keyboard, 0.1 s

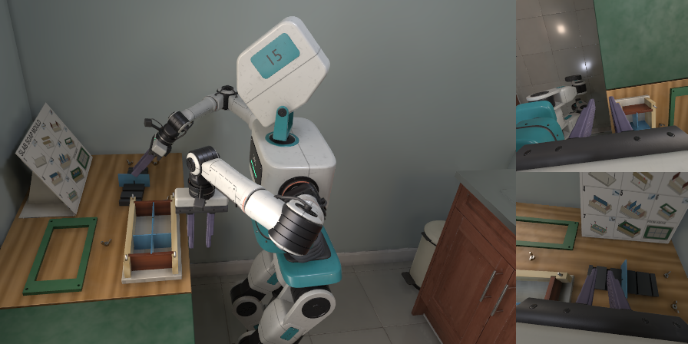R -390 874 1386, -61 79 -6, -10 1 100, 24. L -98 775 893, -3 100 4, -98 -2 -18, 34. Base. Camera 1004, 4 52 85, 100 -7 0

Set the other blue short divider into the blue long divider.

R> a2 f4 w17
